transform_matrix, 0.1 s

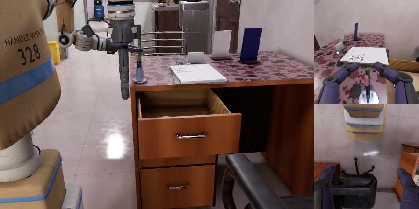R 283 25 373, 0 0 -100, 0 100 0, 126, tips 0 -74 146, 0 74 147. L 327 679 325, 95 24 -22, 24 -97 0, 29, tips 0 23 146, 0 -23 146. Camera 303 -669 585, 7 93 -36, 100 -8 -2
right matrix: -1.000 0.000 -0.002 0.283 0.000 1.000 -0.002 0.025 0.002 -0.002 -1.000 0.373; gripper: 0.126; thumb: 0.000 -0.074 0.146; index: 0.000 0.074 0.147
left matrix: 0.215 0.241 0.946 0.327 0.051 -0.971 0.236 0.679 0.975 -0.002 -0.221 0.325; gripper: 0.029; thumb: 0.000 0.023 0.146; index: 0.000 -0.023 0.146

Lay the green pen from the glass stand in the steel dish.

right matrix: -1.000 0.000 -0.002 0.283 0.000 1.000 -0.001 0.025 0.002 -0.001 -1.000 0.373
left matrix: 0.216 0.241 0.946 0.328 0.051 -0.970 0.236 0.678 0.975 -0.003 -0.222 0.312; gripper: 0.021; thumb: 0.000 0.018 0.146; index: 0.000 -0.019 0.146
